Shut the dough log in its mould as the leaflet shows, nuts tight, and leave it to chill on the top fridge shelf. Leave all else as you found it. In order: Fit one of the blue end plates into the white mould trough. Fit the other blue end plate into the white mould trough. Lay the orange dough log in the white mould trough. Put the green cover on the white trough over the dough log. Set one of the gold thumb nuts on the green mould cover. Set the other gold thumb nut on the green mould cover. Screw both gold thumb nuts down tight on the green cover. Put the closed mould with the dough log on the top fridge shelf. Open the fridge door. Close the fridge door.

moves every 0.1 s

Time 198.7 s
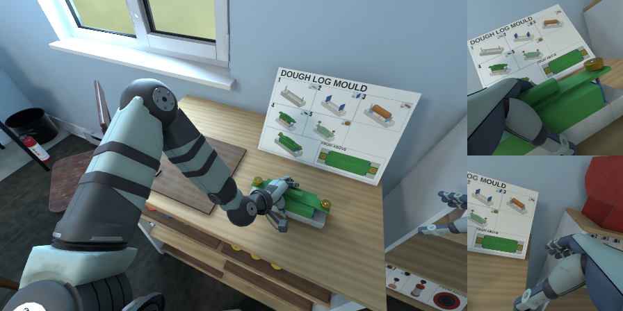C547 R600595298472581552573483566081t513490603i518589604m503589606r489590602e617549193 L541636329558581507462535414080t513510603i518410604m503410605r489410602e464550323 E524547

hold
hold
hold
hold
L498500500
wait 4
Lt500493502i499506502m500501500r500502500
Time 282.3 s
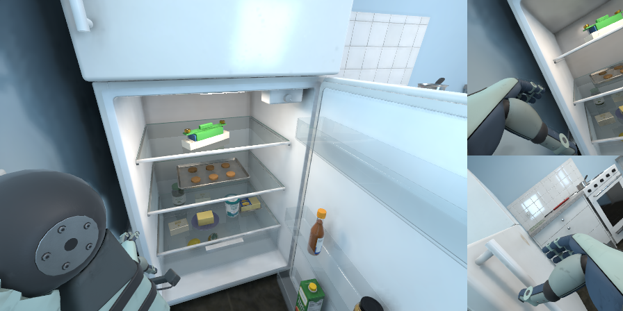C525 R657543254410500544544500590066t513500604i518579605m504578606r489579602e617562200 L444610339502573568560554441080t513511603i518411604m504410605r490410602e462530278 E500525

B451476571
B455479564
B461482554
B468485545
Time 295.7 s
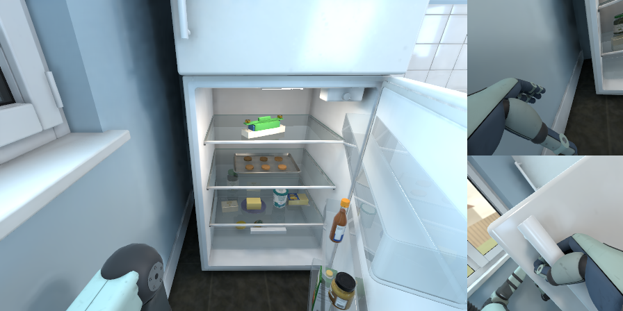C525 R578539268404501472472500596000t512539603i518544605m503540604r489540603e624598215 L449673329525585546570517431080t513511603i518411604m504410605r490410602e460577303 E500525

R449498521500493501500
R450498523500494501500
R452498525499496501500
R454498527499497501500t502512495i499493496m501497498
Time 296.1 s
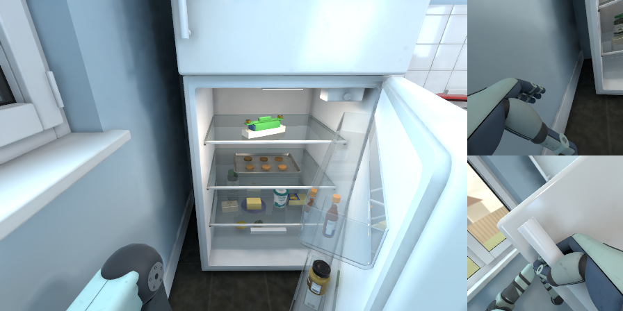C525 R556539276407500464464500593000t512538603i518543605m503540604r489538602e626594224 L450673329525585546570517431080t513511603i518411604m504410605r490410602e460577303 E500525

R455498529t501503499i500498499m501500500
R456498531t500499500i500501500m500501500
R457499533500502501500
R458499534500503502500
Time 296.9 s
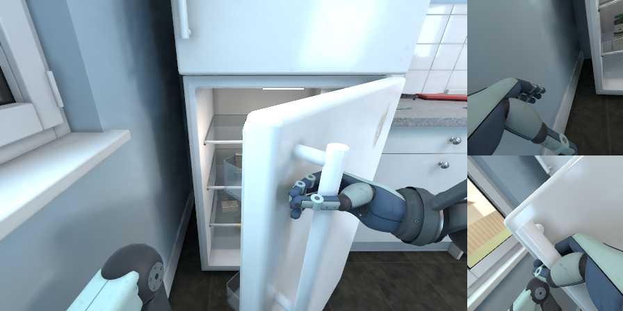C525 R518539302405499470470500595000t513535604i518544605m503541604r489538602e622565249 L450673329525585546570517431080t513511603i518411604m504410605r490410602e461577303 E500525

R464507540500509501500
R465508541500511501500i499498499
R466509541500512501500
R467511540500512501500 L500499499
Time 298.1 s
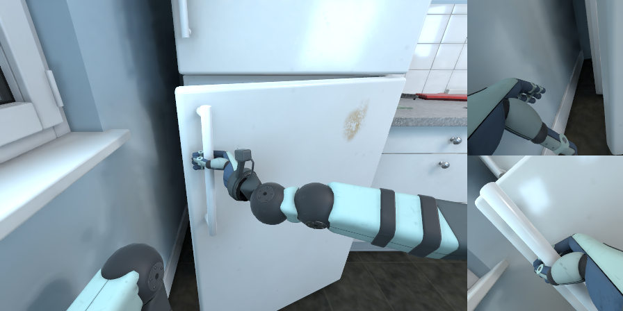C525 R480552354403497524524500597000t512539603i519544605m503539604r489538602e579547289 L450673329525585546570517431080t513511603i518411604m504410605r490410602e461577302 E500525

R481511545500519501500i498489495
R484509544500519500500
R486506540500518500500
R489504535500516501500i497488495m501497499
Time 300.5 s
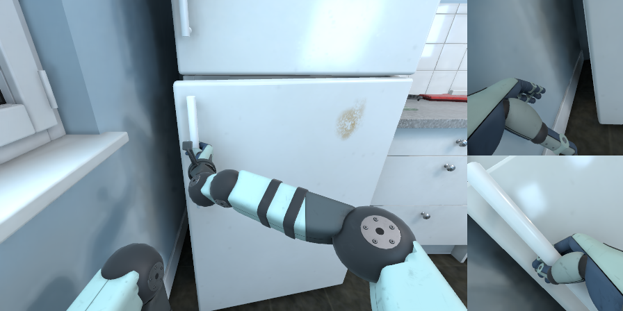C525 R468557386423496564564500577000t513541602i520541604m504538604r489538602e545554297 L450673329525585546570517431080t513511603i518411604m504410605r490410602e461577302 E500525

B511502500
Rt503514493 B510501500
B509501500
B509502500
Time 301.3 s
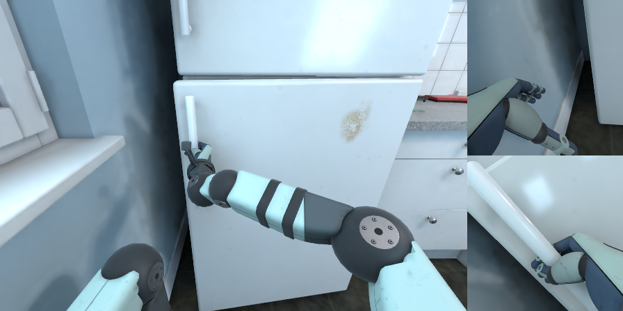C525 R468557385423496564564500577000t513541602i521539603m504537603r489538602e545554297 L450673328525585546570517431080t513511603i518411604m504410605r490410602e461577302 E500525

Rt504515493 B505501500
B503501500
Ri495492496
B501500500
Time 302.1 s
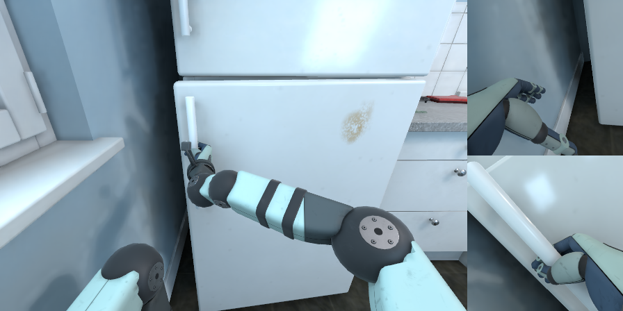C525 R468557385423496564564500577000t513541602i520539604m504537603r489538602e545554297 L450673329525585546570517431080t513511603i518411604m504410605r490410602e461577302 E500525

B507501500
Rt506515493 B508501500
B509502500
Ri496490495 B510502500
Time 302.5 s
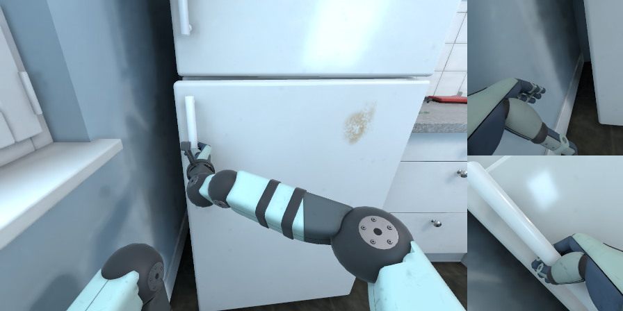C525 R467557385423496564564500577000t513541602i520539604m504537603r489538602e545554298 L450673329525585546570517431080t513511603i518411604m504410605r490410602e461577303 E500525

B510502500
Ri497490495 B510502500
Rt508516493i499491496 B510502500
B510501499
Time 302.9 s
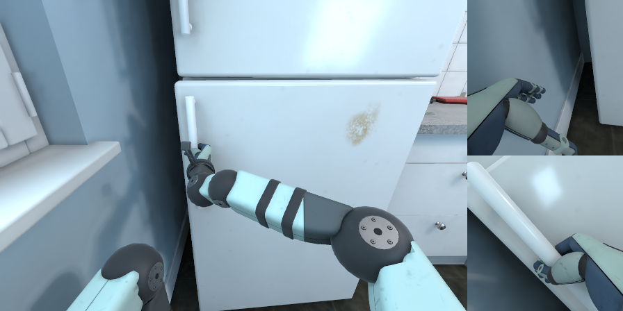C525 R468557385423496564564500577000t512540602i518542605m504537603r489538602e545554297 L450673329525585546570517431080t513511603i518411604m504410605r490410602e462577302 E500525

Rt508515493i499489495 B509501499
Ri496489494 B509502500
Rt506515492i495489494 B508502500
B507501500
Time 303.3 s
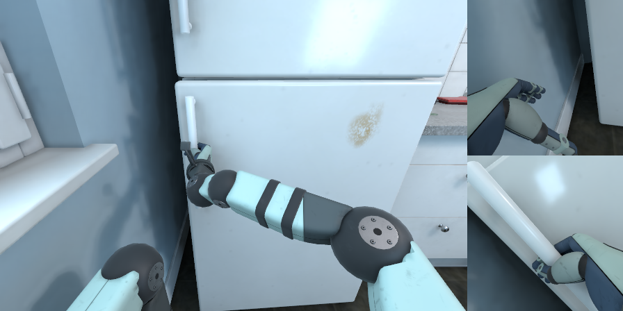C525 R468557385423496564564500577000t512541602i518540604m504537603r489538602e545554297 L450673329525585546570517431080t513511603i518411604m504410605r490410602e462577302 E500525

Ri498491495 B506501500
Rt509515493i499492496 B505501500
hold
B501500500
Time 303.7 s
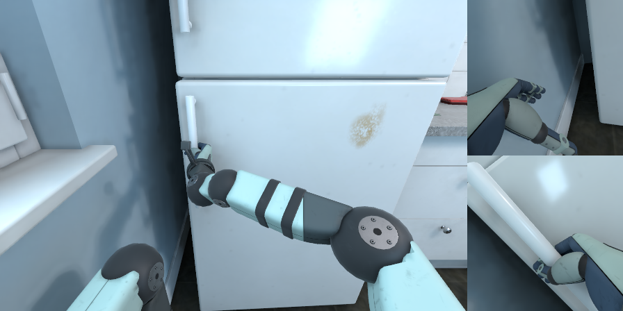C525 R468557386423496564564500577000t512541602i518540604m504537603r489538602e545554296 L451674328525585546570517431080t513511603i518411604m504410605r490410602e462577302 E500525

B502500500
Rt503515493i498491496 B504500500
Rr501497498 B504501500
Ri499489495
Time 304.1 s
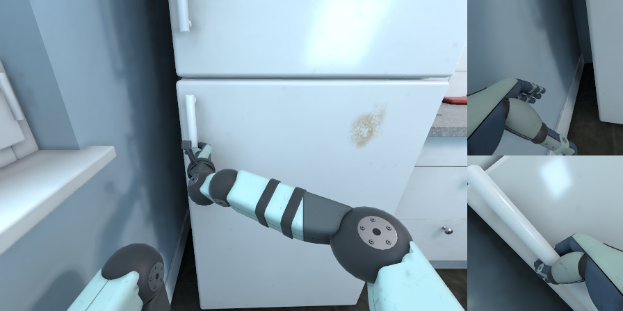C525 R468557386423496564564500577000t512541602i516545605m504537603r489539603e545554296 L450674328525585546570517431080t513511603i518411604m504410605r490410602e462577301 E500525

hold
hold
hold
hold
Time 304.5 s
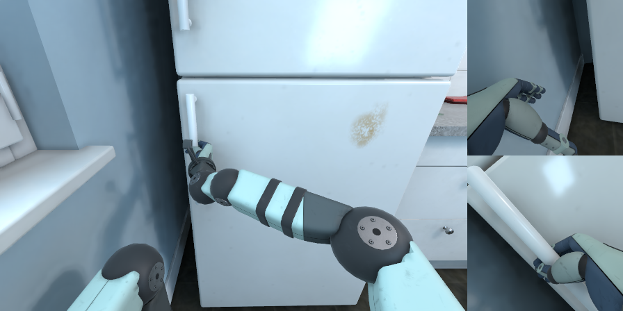C525 R468557387423496563563500577000t513542602i519546605m504537603r490540602e545554296 L451673327525585546570517430080t513511603i518411604m504410605r490410602e462577301 E500525

hold
hold
R502497497500500500500
hold
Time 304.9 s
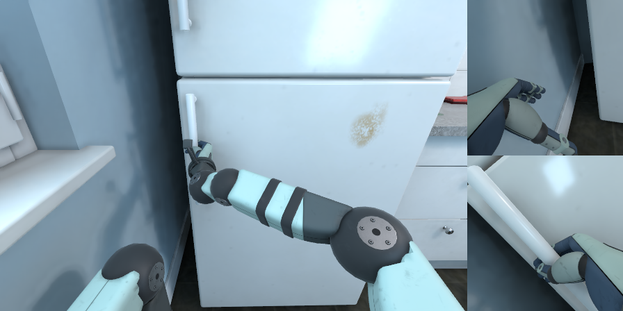C525 R467557388422496563563500578000t513542602i519546605m504537603r490540602e544554296 L450673328525585546570517430080t513511603i518411604m504410605r490410602e462577301 E500525

R504498494501502500500r501497498
R506497493501506500500
R506498496500508501500
R507498496500509501500
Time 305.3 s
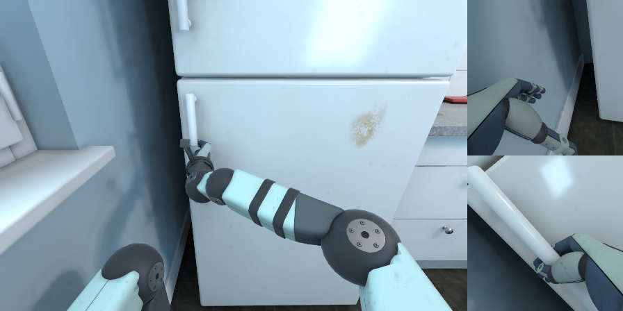C525 R467557389426496567567500575000t513542602i519546605m504537603r490539602e541555296 L450673328525585546570517431080t513511603i518411604m504410605r490410602e462577301 E500525

R508498497501508500500r500499499
R507498499501506500500
R507498501500503500500
R507498502
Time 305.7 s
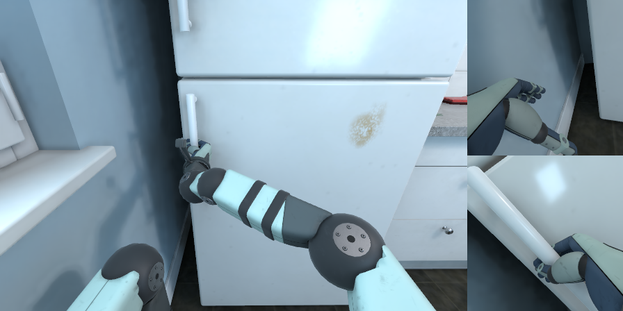C525 R468557390430495571571500570000t513542602i519545605m504537603r490539601e538557296 L450673328525585546570517431080t513511603i518411604m504410605r490410602e462577301 E500525

R507498503
hold
hold
hold
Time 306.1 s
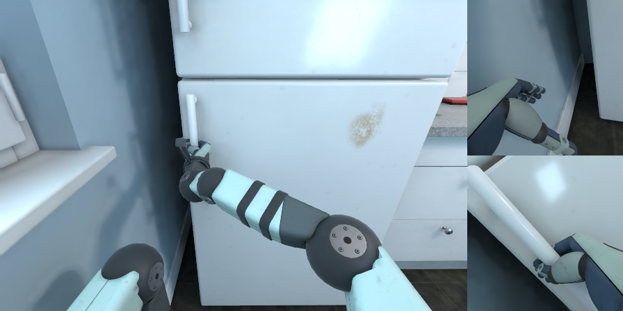C525 R468557391430496572572500570000t513542602i519544605m504537603r490539601e537557297 L450673329525585546570517431080t513511603i518411604m504410605r490410602e462577302 E500525

hold
hold
R502499499500500500500
hold
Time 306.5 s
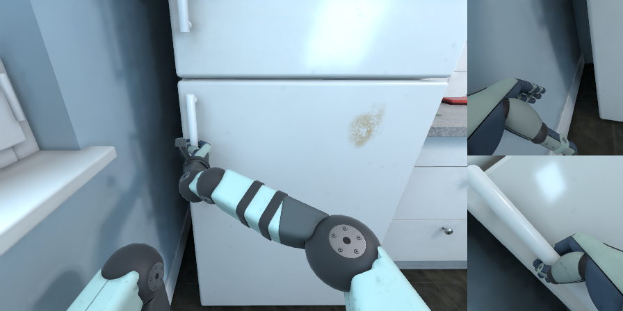C525 R467557391430496572572500570000t513542602i519544605m504537603r490539601e536558297 L450673329525585546570517431080t513511603i518411604m504410605r490410602e461577302 E500525

hold
hold
R501499499
hold
Rt502513493i498489495
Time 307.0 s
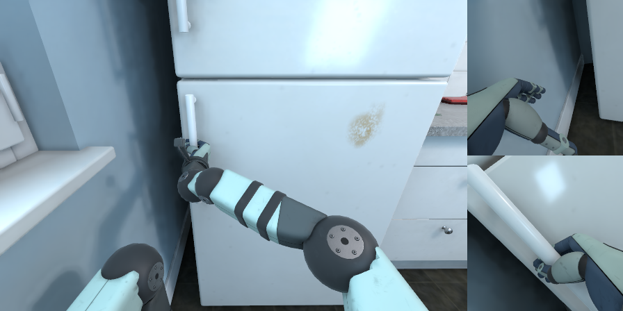C525 R467557391430496572572501570000t513542602i519544605m504537603r490539601e535558297 L450673328525585546570517431080t513511603i518411604m504410605r490410602e461577302 E500525

Rt502513492i499490496
hold
Rt501512492
Rt501511493
Ri497492497
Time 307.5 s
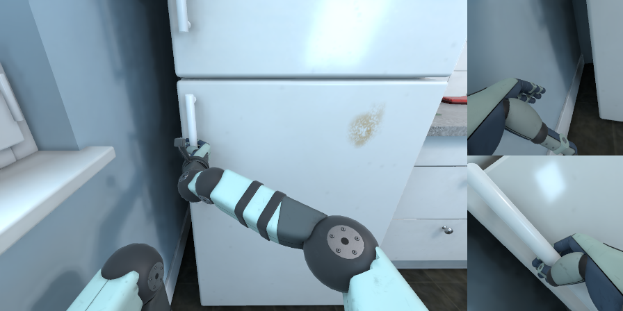C525 R467557391430496572572501570000t513543600i521543605m504537603r490539601e535558296 L450673328525585546570517431080t513511603i518411604m504410605r490410602e461577302 E500525

Rt500509495i498493498m500498500
R503498499t499502497i500499500m499500500
R506498500t498497498i502502501m500501500
R507497500501501500500t498497499i502503501m500502500r500501500
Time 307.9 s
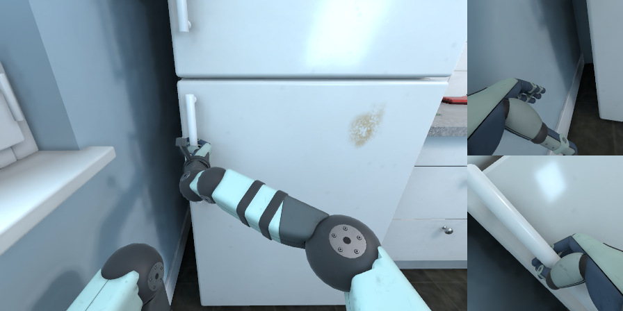C525 R468557392430496571572501570000t513540599i522545606m504535602r490539601e536558296 L450673328525585546570517431080t513511603i518411604m504410605r490410602e461577302 E500525

Ri501503501m500503501r500502500
Rt498499500i500502500
Rt498498500i500502499m500505501r500503500
R504499498t497491502i500506500m500509502r500508501
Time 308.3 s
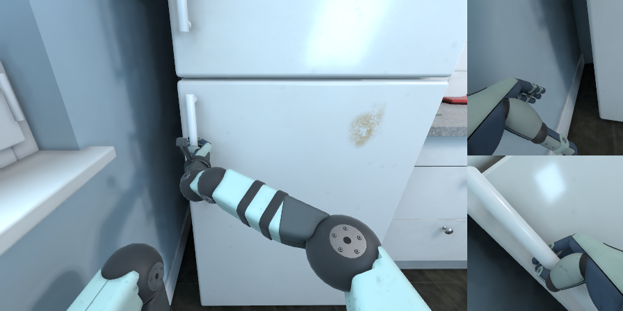C525 R468557392431495572572500569000t514538599i523547605m504537601r490542601e536557296 L450673328525585546570517431080t513511603i518411604m504410605r490410602e461577302 E500525

R505499497t497482504i500509500m499514503r500511501
R505499497t497475504i498511500m500516503r500513501
R503500497t499478502i497511500m500514501r500514501
R502500496i498511500m500517501r499515500
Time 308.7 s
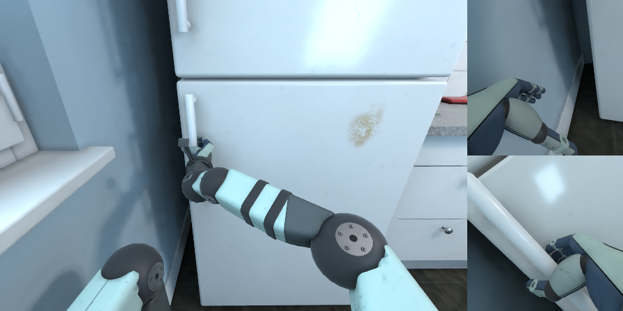C525 R469557391431495572572500569033t511513603i521561606m504556604r490558602e538557297 L450673328525585546570517431080t513511603i518411604m504410605r490410602e461577302 E500525

R503499495t501491500i498511500m500516501r500511500
R504499495t501496501i498508500r500509500
R505500495t501499501
R506500493
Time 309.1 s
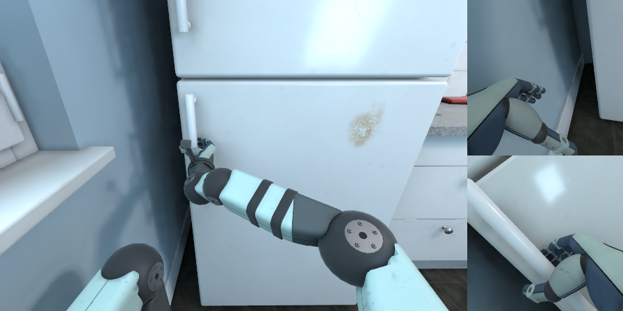C525 R471557389431495572572500569050t512507604i518570606m504569605r490569602e540556297 L450673328525585546570517431080t513511603i518411604m504410605r490410602e461577302 E500525

R508500491t501502500
R512499487i499500500r500501500
R516500483
R518500481
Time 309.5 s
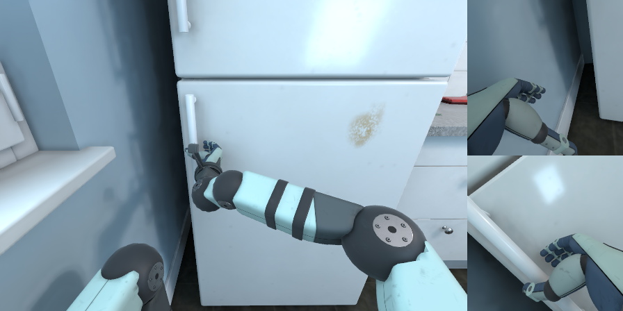C525 R477558383431495572572500569049t512509604i518570606m504569605r490570602e548554297 L450673328525585546570517431080t513511603i518411604m504410605r490410602e461577302 E500525

R518500481
R519500480
R521500478
R525500474
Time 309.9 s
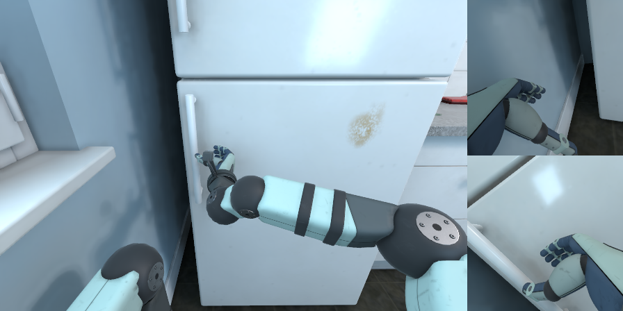C525 R485558374431495572572500569048t512509604i517570606m504570605r490570602e559553297 L450673328525585546570517431080t513511603i518411604m504410605r490410602e461577302 E500525

R529500470
R527500473
R520499479
R511499488
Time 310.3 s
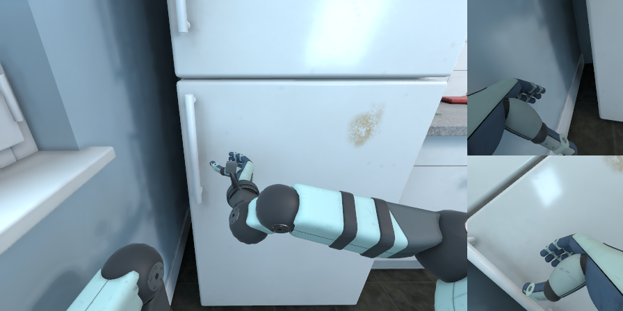C525 R495558364431495572572500569048t512509604i517570606m504570605r490570602e571554295 L450673328525585546570517431080t513511603i518411604m504410605r490410602e461577302 E500525

hold
R500500498
hold
hold
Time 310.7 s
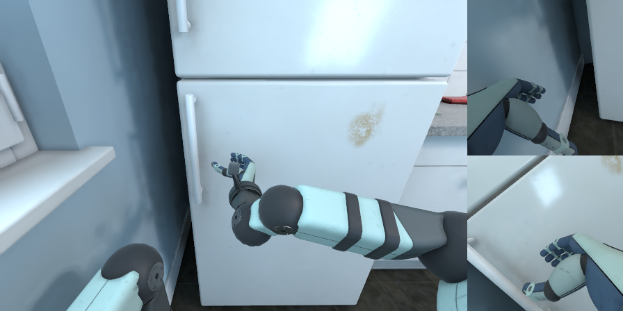C525 R496558364431495572572500569048t512509604i517570606m504570605r490570602e572555295 L450673328525585546570517431080t513511603i518411604m504410605r490410602e461577302 E500525

hold
hold
hold
R500500499
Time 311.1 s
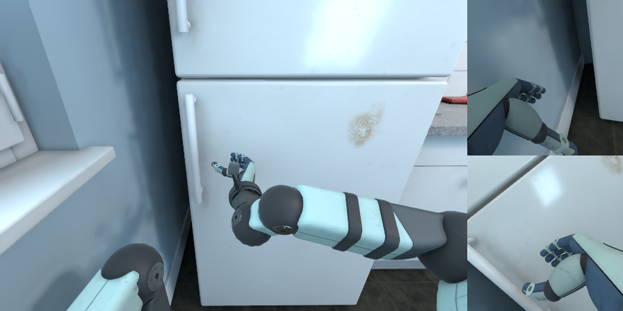C525 R496558364431495572572500569048t512509604i517570606m504570605r490570602e572555295 L450673328525585546570517431080t513511603i518411604m504410605r490410602e461577302 E500525

hold
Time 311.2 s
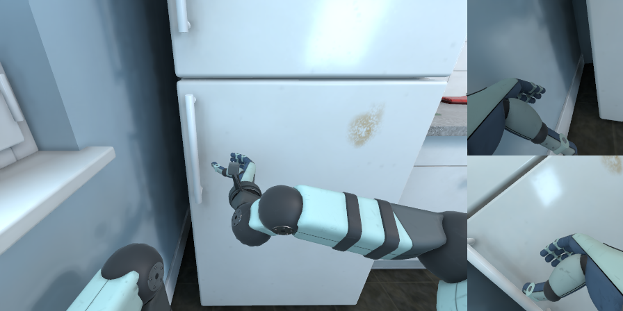C525 R496558364431495572572500569048t512509604i517570606m504570605r490570602e572555295 L450673328525585546570517431080t513511603i518411604m504410605r490410602e461577302 E500525

hold
hold
hold
hold
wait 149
done
